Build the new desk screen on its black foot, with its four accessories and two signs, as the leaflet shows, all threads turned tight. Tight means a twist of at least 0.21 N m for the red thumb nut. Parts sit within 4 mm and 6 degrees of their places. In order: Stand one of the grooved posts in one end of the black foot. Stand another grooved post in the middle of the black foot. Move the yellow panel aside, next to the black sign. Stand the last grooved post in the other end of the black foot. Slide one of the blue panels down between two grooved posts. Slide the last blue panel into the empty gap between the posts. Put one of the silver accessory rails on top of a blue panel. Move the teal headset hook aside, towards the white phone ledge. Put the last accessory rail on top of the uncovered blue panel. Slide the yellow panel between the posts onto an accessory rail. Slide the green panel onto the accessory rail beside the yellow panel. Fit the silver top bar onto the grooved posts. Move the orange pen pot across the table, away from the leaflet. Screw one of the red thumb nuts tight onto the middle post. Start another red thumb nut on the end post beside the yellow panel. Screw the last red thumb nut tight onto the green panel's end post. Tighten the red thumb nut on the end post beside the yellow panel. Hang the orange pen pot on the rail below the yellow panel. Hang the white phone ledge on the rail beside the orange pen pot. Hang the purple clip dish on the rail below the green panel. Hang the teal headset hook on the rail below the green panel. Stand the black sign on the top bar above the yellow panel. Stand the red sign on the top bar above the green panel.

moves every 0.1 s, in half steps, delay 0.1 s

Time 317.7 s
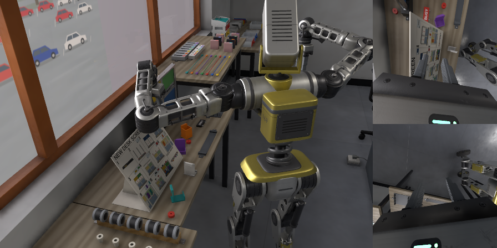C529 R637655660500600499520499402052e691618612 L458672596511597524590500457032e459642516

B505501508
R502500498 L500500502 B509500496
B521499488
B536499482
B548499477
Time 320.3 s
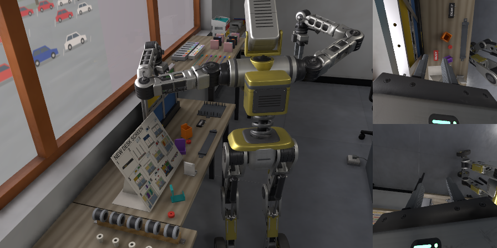C529 R648655702500600500505500400052e693619649 L460672666514597522583500444032e449642586

E655494
E654494
E644495
E625496
E599496
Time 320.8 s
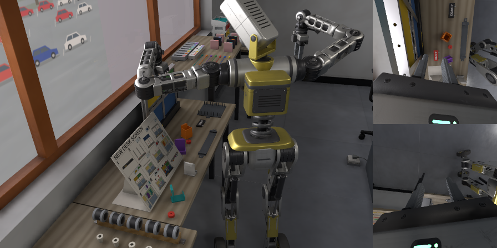C529 R648655702500600500505500400052e693619649 L460672666514597522583500444032e449642586

E565497
hold
hold
hold
hold
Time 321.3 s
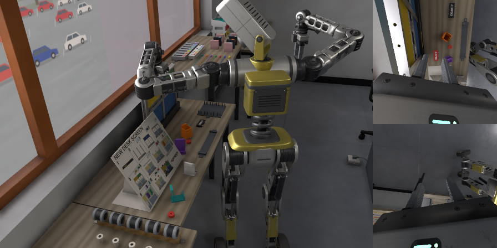C529 R648655702500600500505500400052e693619649 L460672666514597522583500444032e449642586

hold
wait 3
Le499484494
hold
Le499478494
Re500498500 Le501474493
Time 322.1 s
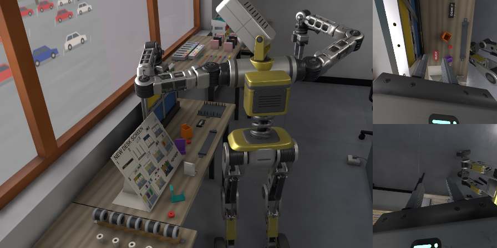C529 R648655702500600500505500400052e693619649 L460672666514597522583500444032e449640585

Re500500500 Le501474493
Le504474494
Le503474492
Le503478492
Le504472494
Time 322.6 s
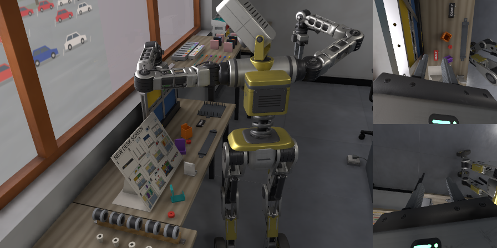C529 R648655702500600500505500400052e693619649 L460672666514597522583500444032e450633584

Le505470496
hold
hold
hold
L475508502502500499518
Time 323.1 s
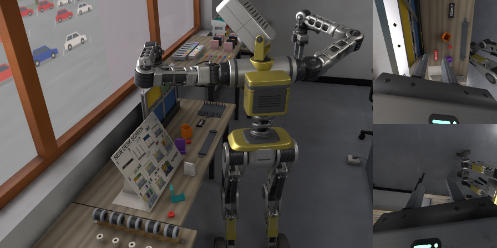C529 R648655702500600500505500400052e693619649 L460672666514597522583500444032e451628583

L448510501503500497500
L427500484504500494500
L418486466508500492500
L416482452508500494500
L419492444507500495500
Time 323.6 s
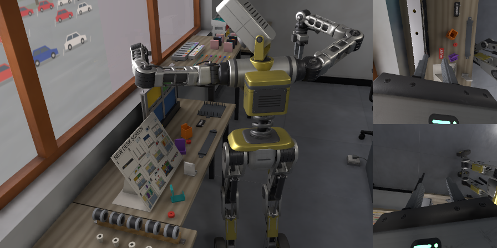C529 R648655702500600500505500400052e693619649 L444671662519595526583499444032e452627579

L428524449
L437558460498498501500
L448582477493498505500
L459594492494500507500e490514517
L470600500496500506500e488518523
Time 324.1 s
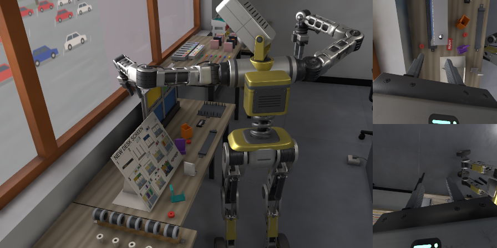C529 R648655702499600500505500400052e693619649 L426684651519595526583498445050e454626575

L475600509495500504500e486518532
L479600511495500504500
L481600517497500503500
L484600518497500503500
L486600519
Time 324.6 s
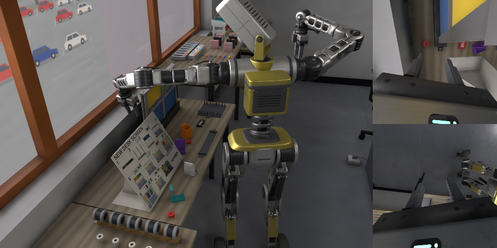C529 R648655702500600500505500400052e693619649 L420712654516596522583499444050e450631585

L487600521499500503500
L488600523
L489600524
L490596522
L493578518
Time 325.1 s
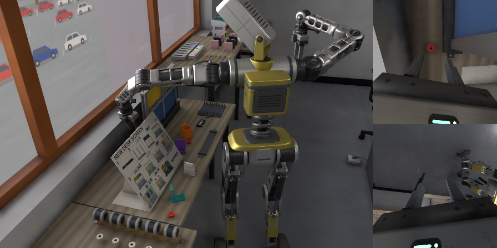C529 R648655702500600500505500400052e693619649 L417740660515596522583499444050e447640605

L495556513
L497528508
hold
hold
hold
L502514504
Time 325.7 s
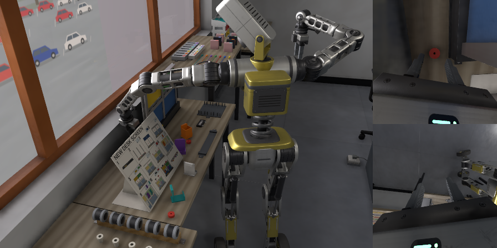C529 R648655702500600500505500400052e693619649 L416750662515597522583500444050e449649616

L503530507498498501500
L505538511
L506536508
L505530507
L502522504
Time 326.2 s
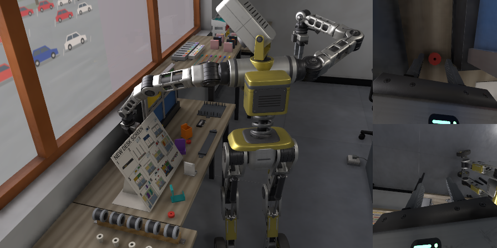C529 R648655702500600500505500400052e693619649 L417758664514597521583500445050e451655620

L501512502
hold
hold
L500498500500500500470
L500498500
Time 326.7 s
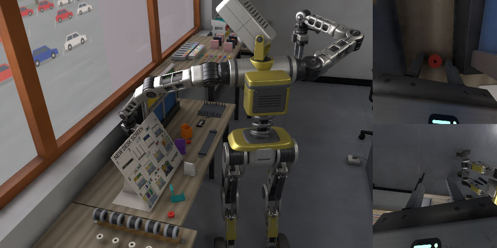C529 R648655702500600500505500400052e693619649 L417760665514597521583500445047e452658622

hold
hold
L500498500
L500488500500500500492
L500478500
L500466500
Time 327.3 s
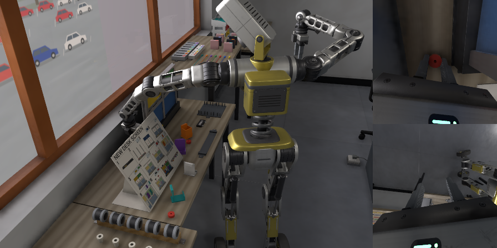C529 R648655702500600500505500400052e693619649 L417758665514597521583500445027e452657621

L500460500
L498460501
L500468500
L500482500
hold
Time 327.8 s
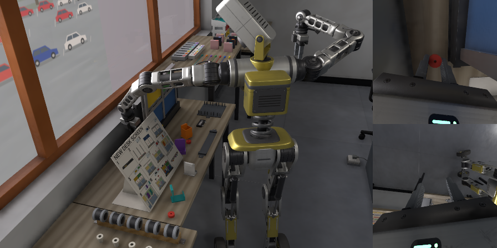C529 R648655702500600500505500400052e693619649 L417749665514597521584500445027e449649616

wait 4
L502502499
hold
hold
hold
L497472493
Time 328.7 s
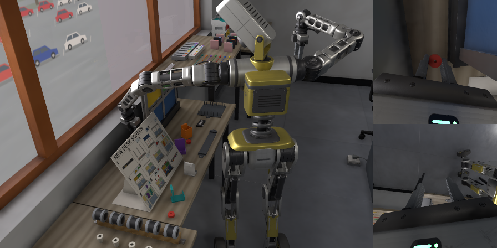C529 R648655702500600500505500400052e693619649 L417749665514597521583500445027e449648616

L494442485
L489414479
L490400476
L492392477500502500500
L495392478e505476426
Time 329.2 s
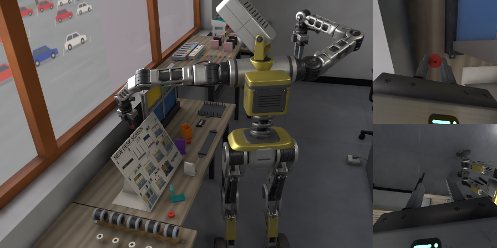C529 R648655702500600500505500400052e693619649 L415732661514597521584500445027e447639603

L498392481501500502500e508484433
L500392485e510490443
L503390488
L509392492500500500500
L519394498501502502500
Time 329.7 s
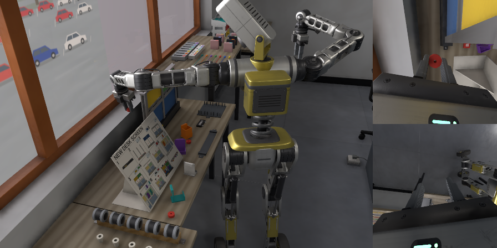C529 R648655702500600500505500400052e693619649 L415702656512597522583502445027e449635586

L527394506
L539400514
L550408524500502500500e498504505
L563420536500504500500
L572432545499508498500
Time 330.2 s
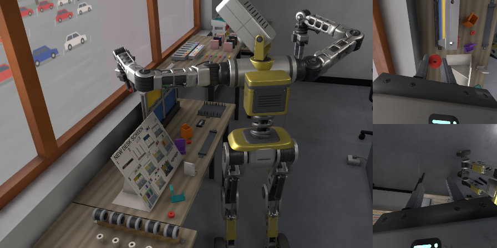C529 R648655702500600500505500400052e693618649 L423673658511597522583503444027e450633583

L581450552499516498500
L588462558500522500500
L593472558499524498500
L595480557499524498500
L595488559499524498500
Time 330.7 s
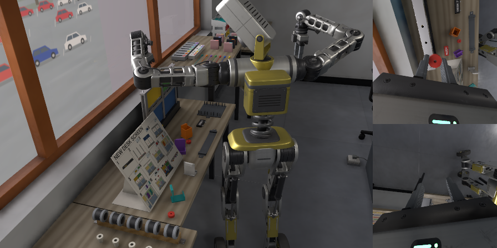C529 R648655702500600500505500400052e693618649 L446660672514597519573503432027e448633595

L595490559499522498500
L595492557501522497500
L596492554501520497500
L597490554500516496500
L596488550498510496500
